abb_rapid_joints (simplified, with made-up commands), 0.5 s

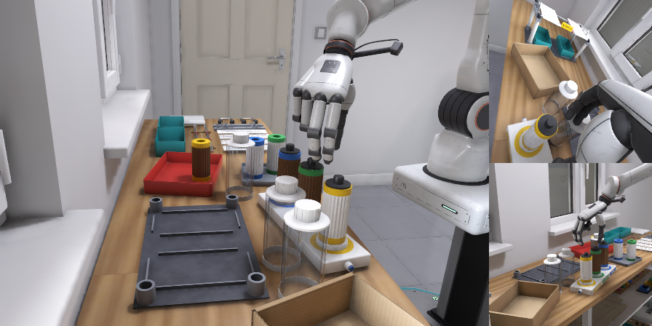R joints 6 -7 122 25 52 -84, 532 69 235, 0 1 -100, 75 66 1, 73, tips 21 19 177, 33 113 178, 9 114 178, -14 57 94, -31 56 83. Torso joints 468. Base. Camera 1004 760 484, -35 -87 -33, -93 37 3
MoveAbsJ [5.6,-6.6,121.6,25.4,52.1,-83.8], v10, fine, tool0;
g_MoveTo 73.4;
Set_thumb [21.0,18.9,176.7];
Set_index [33.3,113.4,178.1];
Set_middle [9.3,113.8,177.9];
Set_ring [-13.9,56.9,93.6];
Set_little [-30.6,56.5,83.2];
Set_torso [467.5];
Set_base [0.0,0.0,0.0];

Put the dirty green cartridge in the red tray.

MoveAbsJ [14.2,-4.9,123.3,28.2,51.8,-90.4], v150, fine, tool0;
g_MoveTo 73.5;
Set_thumb [21.2,18.1,176.7];
Set_index [33.3,113.5,178.1];
Set_middle [9.3,113.9,178.0];
Set_ring [-14.0,56.9,94.0];
Set_little [-30.6,55.5,84.5];
Set_base [0.0,-0.1,0.0];
